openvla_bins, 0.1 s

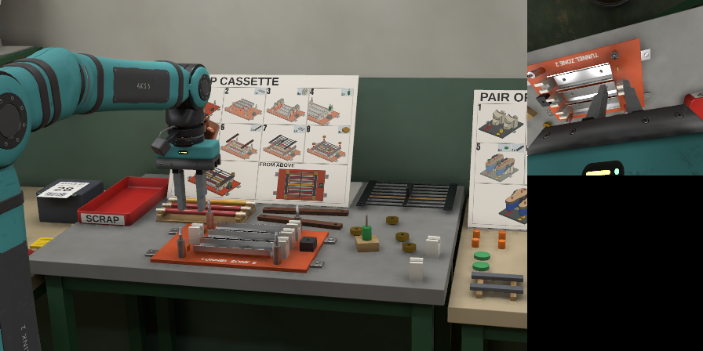R -135 53 1612, 5 96 28, -96 -3 26, 28. Camera 598, -4 -96 -28

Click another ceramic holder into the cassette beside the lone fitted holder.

148 130 119 128 127 128 65
